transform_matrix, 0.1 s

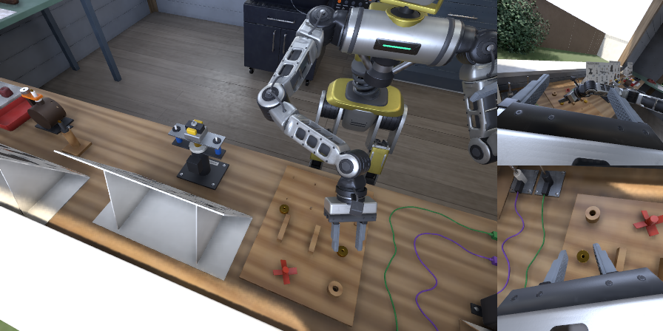R 610 -26 62, 56 20 -80, 33 -94 0, 48. L 404 177 364, 66 -75 -7, -74 -66 10, 110. Base. Camera 952 -175 716, -61 -19 -77, -30 95 0
right matrix: 0.757 0.328 0.565 0.610 0.262 -0.945 0.197 -0.026 0.598 -0.001 -0.801 0.062; gripper: 0.048
left matrix: 0.119 -0.744 0.658 0.404 0.012 -0.661 -0.750 0.177 0.993 0.097 -0.070 0.364; gripper: 0.110
base: 0.000 0.000 0.000

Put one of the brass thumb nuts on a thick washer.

right matrix: 0.757 0.327 0.565 0.610 0.262 -0.945 0.197 -0.026 0.598 -0.001 -0.801 0.058
